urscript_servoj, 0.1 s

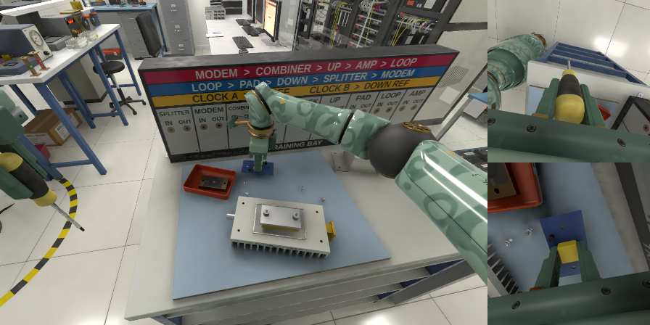R joints 88 16 -83 64 -136 108 117, 595 -109 57, 0 0 -100, 97 -26 0, 25. L joints 159 57 -135 119 152 -102 173, 394 291 264, -1 0 -100, 100 4 -1, 29. Torso joints 303. Base. Head -7 44. Camera 162 -10 492, 71 -9 -70, -12 -99 0
servoj([1.5279, 0.2811, -1.4451, 1.1115, -2.3711, 1.8831, 2.0504]) # right
rq_move(197) # right
servoj([2.7711, 0.9886, -2.3556, 2.0838, 2.6502, -1.7833, 3.0125]) # left
rq_move(188) # left
set_torso([0.303])
set_base([0.000, 0.000, 0.0000])
set_head([-0.1237, 0.7702])

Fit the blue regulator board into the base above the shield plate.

servoj([1.5395, 0.3811, -1.4412, 1.3466, -2.3787, 1.9424, 2.1533]) # right
rq_move(255) # right
servoj([2.7723, 0.9888, -2.3558, 2.0846, 2.6508, -1.7839, 3.0134]) # left
rq_move(255) # left
set_base([0.000, 0.000, -0.0004])
